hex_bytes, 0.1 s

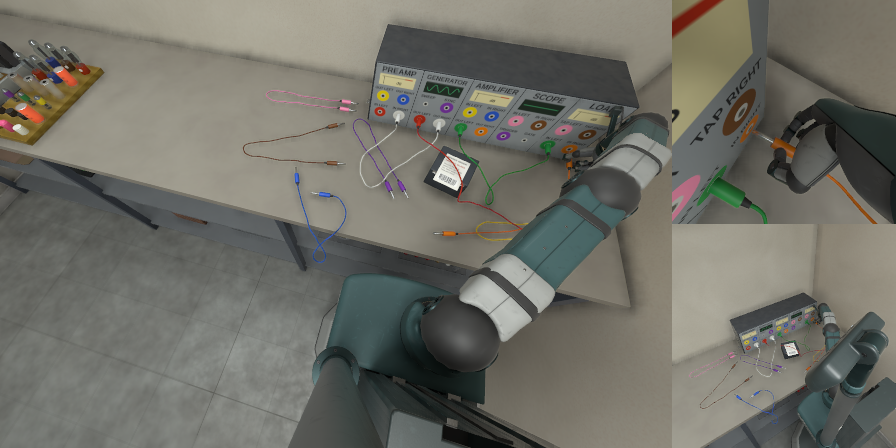R 753 676 522, -35 84 41, 85 47 -23, 2, tips 20 35 106, 20 58 107, 7 45 63. Base. Camera 1558, 0 91 41, 100 0 0

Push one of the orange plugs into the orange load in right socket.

81B7FD80F800800800FFF800800800800800800800800800800800800
